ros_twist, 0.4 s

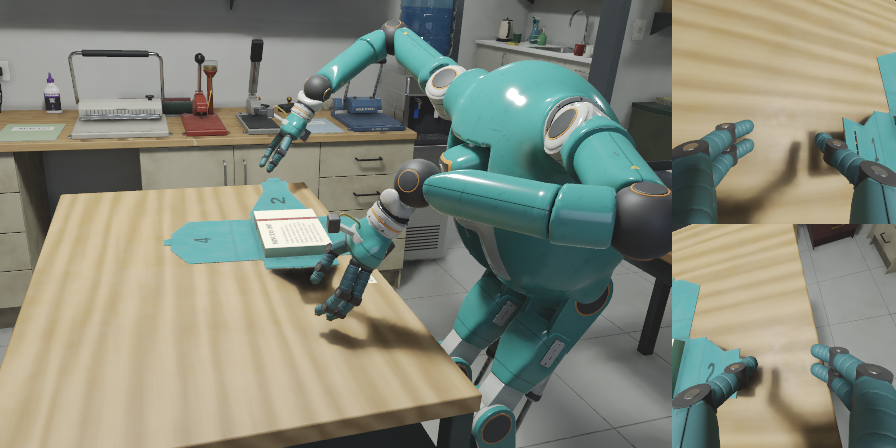R 484 -407 905, 56 11 -82, -7 -98 -18, 57, tips 0 -38 145, 12 37 147, -12 37 146. L 529 261 885, 53 -22 -82, -7 -97 22, 66, tips 0 42 145, 12 -41 147, -12 -41 147. Base. Camera 778 1070 1335, -29 -89 -36, -95 30 4

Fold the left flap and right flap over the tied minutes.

right_twist: {linear: {x: 0.017, y: 0.082, z: 0.038}, angular: {x: -0.50, y: 0.27, z: 0.00}}
right_gripper: {position: 0.044}
right_thumb: {thumb_x: 0.000, thumb_y: 0.022, thumb_z: 0.002}
right_index: {index_x: 0.000, index_y: -0.022, index_z: 0.002}
right_middle: {middle_x: 0.000, middle_y: -0.022, middle_z: 0.002}
left_twist: {linear: {x: 0.000, y: 0.000, z: 0.000}, angular: {x: 0.00, y: 0.00, z: 0.00}}
left_gripper: {position: 0.066}
left_thumb: {thumb_x: 0.000, thumb_y: 0.000, thumb_z: 0.000}
left_index: {index_x: 0.000, index_y: 0.000, index_z: 0.000}
left_middle: {middle_x: 0.000, middle_y: 0.000, middle_z: 0.000}
cmd_vel: {linear: {x: 0.000, y: 0.000}, angular: {z: 0.000}}
